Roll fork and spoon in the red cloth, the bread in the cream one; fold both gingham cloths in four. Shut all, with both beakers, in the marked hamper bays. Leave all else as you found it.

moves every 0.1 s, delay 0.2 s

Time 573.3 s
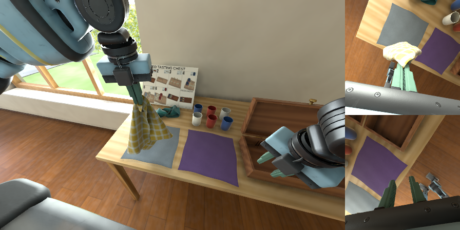C540 R568585294506597523551517416030e633547247 L475553328504599515600496501002e401523308 E514540

hold
hold
hold
hold
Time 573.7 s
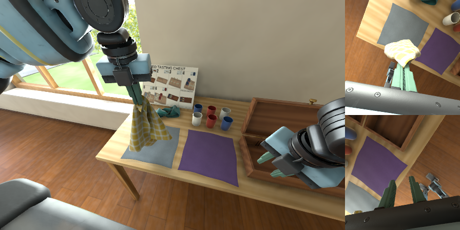C540 R568585294506597523551517416030e632547247 L475553327503599515600496501002e401523307 E514540

E496500
E480498
E461496
E451495
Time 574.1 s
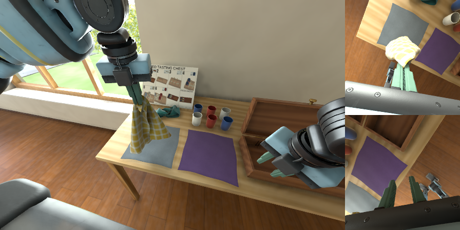C540 R568585294506597523551517416030e632547247 L475553327503599515600496501002e401523307 E514540

E461496
hold
hold
hold
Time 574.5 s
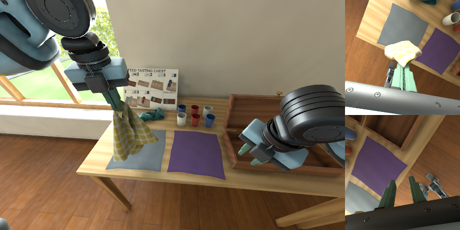C539 R557586305502597524565517426030e628547269 L459553322501599515598496518002e390524289 E505539

hold
hold
hold
hold
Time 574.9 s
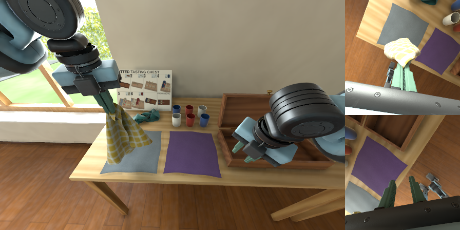C539 R554586306502597524567517428030e627547273 L457553320500599515598496521002e388524286 E503539

hold
hold
hold
hold
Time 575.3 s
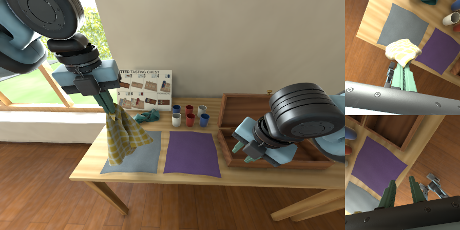C539 R554586306502597524567517428030e627547273 L457553320500599515598496521002e388524286 E503539

B497496500
B492490501
B486484501
B482479501
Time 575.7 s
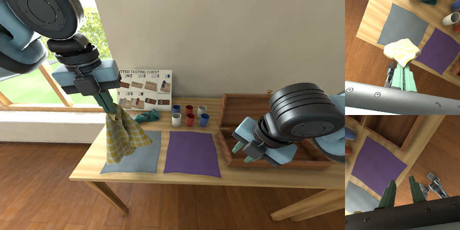C539 R555586306502597524567516428030e628547272 L457553320501599515598496521002e388524285 E503539

B478474501
B475470502
B472466502
B471465502
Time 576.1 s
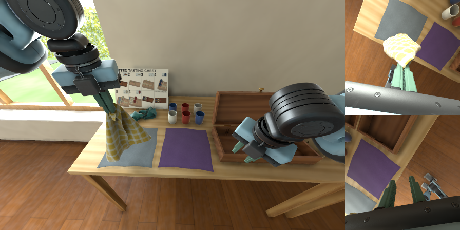C539 R554586306502597524567517428030e629547271 L457553320501599515598496521002e389524284 E503539

B470464502
B471464502
B472466502
B474468502
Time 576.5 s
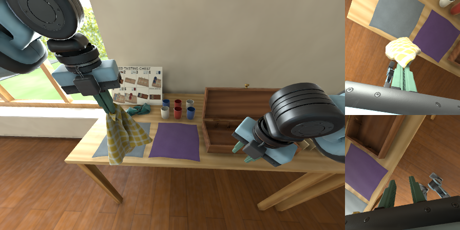C539 R554586306502597524567517428030e627547273 L457553320500599515598496521002e388524286 E503539

B477472502
B480476502
B484482501
B489487501
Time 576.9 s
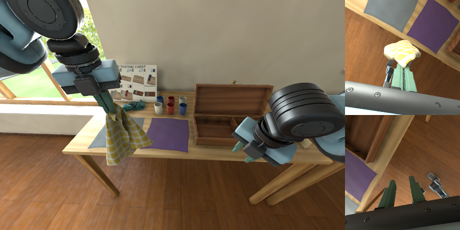C539 R554586306501597524567517428030e627547273 L457553320500599515598496521002e388524286 E503539

B494493500
hold
B500499500
B501497501
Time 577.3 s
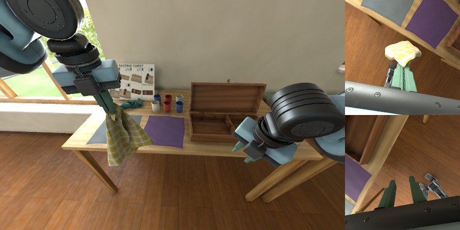C539 R554586306501597524567517428030e627547273 L457553320500599515598496521002e388524286 E503539

B500495500
B500493500
B500492500
B500490500
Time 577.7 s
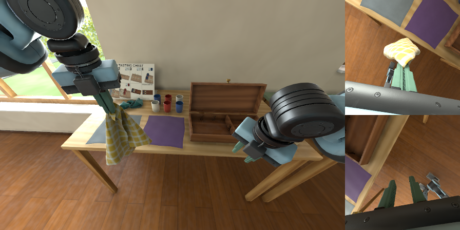C539 R555586306502597524567517428030e627547272 L457553320501599515598496521002e388524286 E503539

B499489500
B499487500
B500486500
B500484500
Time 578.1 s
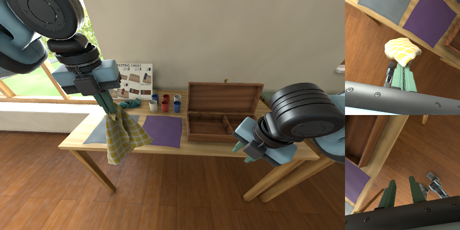C539 R555586306502597524567517428030e628547272 L457553320501599515598496521002e389524285 E503539

B500482500
B500481500
B500480500
B500479500
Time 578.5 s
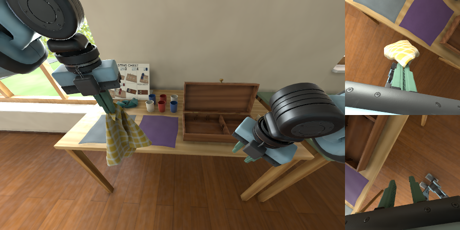C539 R555586306502597524567517428030e628547272 L457553320501599515598496521002e389524286 E503539

B500477500
B500475500
B500474500
B500473500
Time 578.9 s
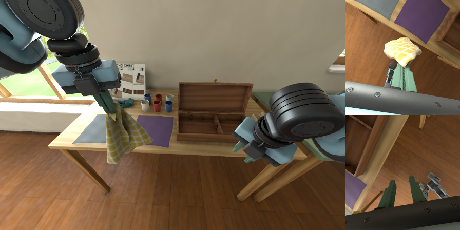C539 R555586306502597524567517428030e627547273 L457553320501599515598496521002e388524286 E503539

B500472500
B500471500
B500469500
B500468500
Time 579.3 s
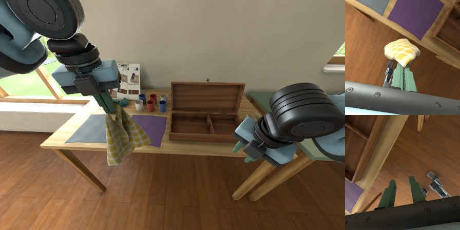C539 R554586306502597524567517428030e629547273 L457553320500599515598496521002e389524286 E503539

B500467500
B500467500
B500466500
B500464500
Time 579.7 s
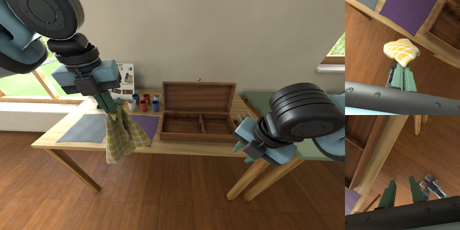C539 R554586306502597524567517428030e627547273 L457553320500599515598496521002e388524286 E503539

B500463500
B500463500
B500462500
B500461500
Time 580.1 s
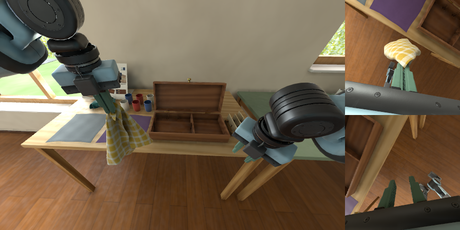C539 R555586306502597524567517428030e629547272 L457553320501599515598496521002e390524286 E503539

B500460500
B500460500
B500460500
B500460500
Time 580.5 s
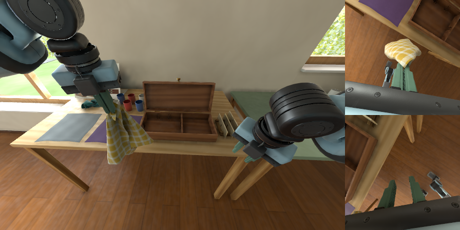C539 R555586306502597524567517428030e627547273 L457553320501599515598496521002e388524286 E503539

B500460500
B500459500
B500459500
B500459500
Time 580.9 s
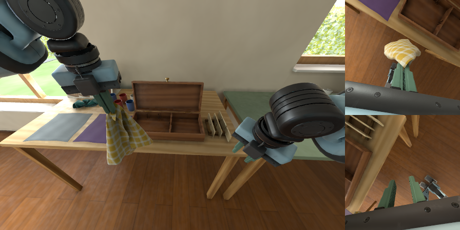C539 R555586306502597524567517428030e627547273 L457553320501599515598496521002e388524286 E503539

B500458500
B500458500
B500458500
B500459500
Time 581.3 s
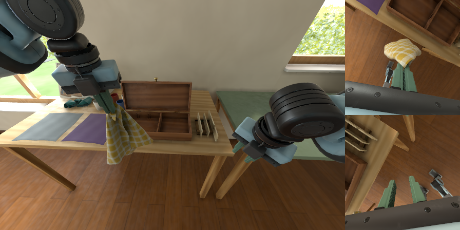C539 R555586306502597524567517428030e627547273 L457553320501599515598496521002e388524286 E503539

B500459500
B500459500
B500459500
B500460500
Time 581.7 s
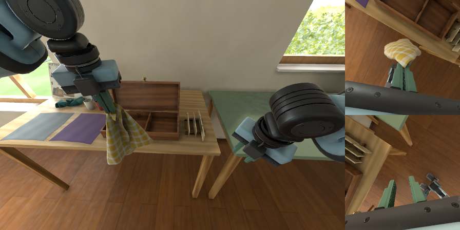C539 R554586306502597524567517428030e627547273 L457553320500599515598496521002e388524286 E503539

B500461500
B500461500
B500461500
B500462500
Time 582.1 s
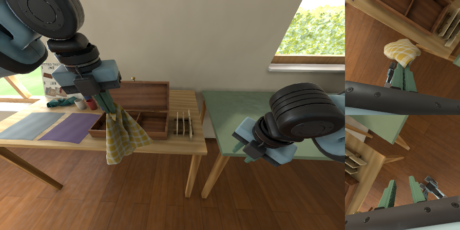C539 R554586306502597524567517428030e627547273 L457553320500599515598496521002e388524286 E503539

B500463500
B500464500
B500464500
B500465500
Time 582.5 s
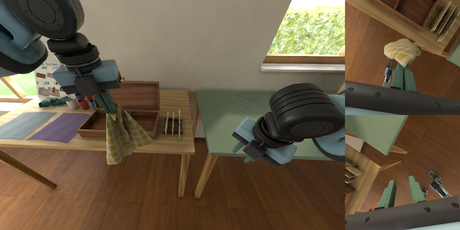C539 R554586306502597524567517428030e627547273 L457553320500599515598496521002e388524286 E503539

B500466500
B500467500
B500468500
B500470500
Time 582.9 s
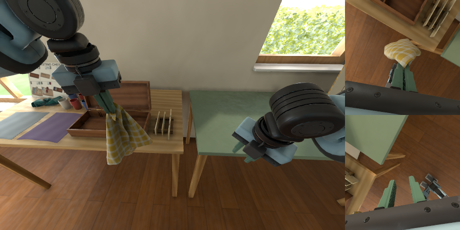C539 R554586306502597524567517428030e627547273 L457553320500599515598496521002e388524286 E503539

B500471500
B500472500
B500472500
B500474500
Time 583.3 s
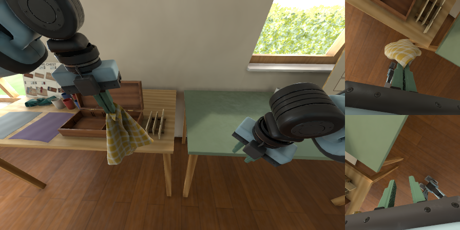C539 R554586306502597524567517428030e627547273 L457553320500599515598496521002e388524286 E503539

B500475500
B500477500
B500478500
B500480500
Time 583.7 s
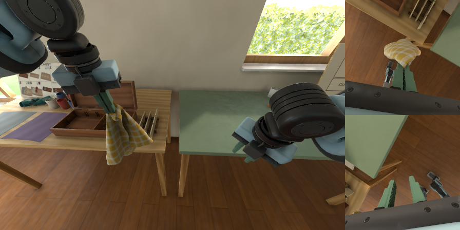C539 R554586306502597524567517428030e628547273 L457553320500599515598496521002e389524286 E503539

B500481500
B500482500
B500484500
B500486500
